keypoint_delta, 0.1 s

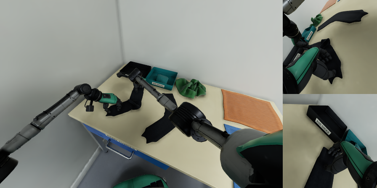R -15 513 567, 1 100 1, 23 -1 97, 39, tips 15 20 124, 21 74 125, 4 74 125, -12 75 122, -28 77 109. L -157 515 372, 1 100 2, -93 2 -37, 40, tips 15 -20 124, 21 -74 125, 4 -75 125, -12 -74 122, -28 -76 109. Base. Head -15 40. Camera 1331, 2 71 71, 100 -2 0

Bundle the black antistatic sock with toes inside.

R500503500t500500500i500500500m500500500r500500500l500500500 L500503500496500499504500502t500500500i500500500m500501500r500500500 B500500500
